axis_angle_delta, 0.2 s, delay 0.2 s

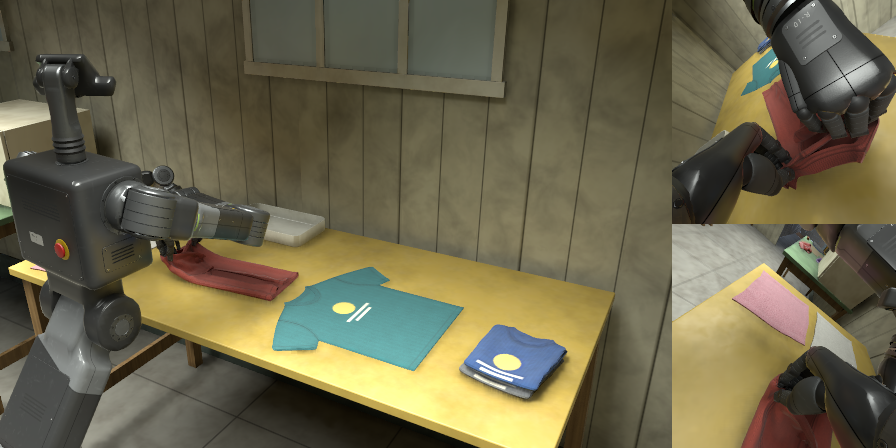R 359 190 67, 0 -4 -100, 2 100 -4, 0, tips 15 41 125, 21 54 126, 3 48 126, -12 47 121, -28 49 110. L 483 218 65, 0 -2 -100, -18 98 -2, 0, tips 15 -38 124, 21 -53 126, 3 -48 125, -13 -47 121, -28 -49 109. Base. Camera -735 -1254 905, 74 55 -39, 59 -81 -2

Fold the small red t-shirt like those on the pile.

right position: 0.4 -2.2 3.0; rotation: 0.98 0.19 0.11 1.2; gripper: 0.1; thumb: 0.7 4.4 -2.7; index: -0.2 -2.5 -1.3; middle: 0.2 -1.3 -0.8; ring: 0.0 0.1 0.0; little: 0.0 0.0 0.0
left position: 0.4 -2.2 3.1; rotation: 0.86 -0.03 0.50 1.6; thumb: 0.6 -4.2 -2.4; index: -0.3 2.6 -1.3; middle: 0.2 1.0 -0.5; ring: 0.0 0.0 0.0; little: 0.0 0.0 0.0
base: 0.0 0.0 0.0
